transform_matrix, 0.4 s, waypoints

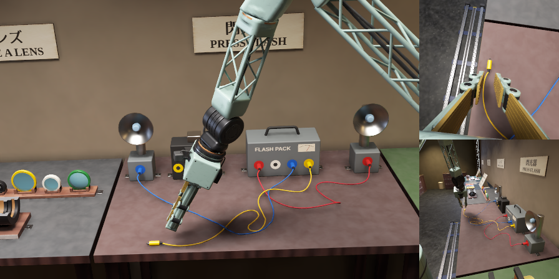R 793 -290 90, 45 -1 -89, -2 -100 1, 26. Camera 642 1063 962, 2 -91 -42, -100 -1 -4
matrix: 0.891 -0.019 0.454 0.793 -0.014 -1.000 -0.013 -0.290 0.455 0.005 -0.891 0.090; gripper: 0.026

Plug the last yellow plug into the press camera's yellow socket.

matrix: 0.891 -0.002 0.453 0.839 -0.001 -1.000 -0.003 -0.290 0.453 0.003 -0.891 0.039
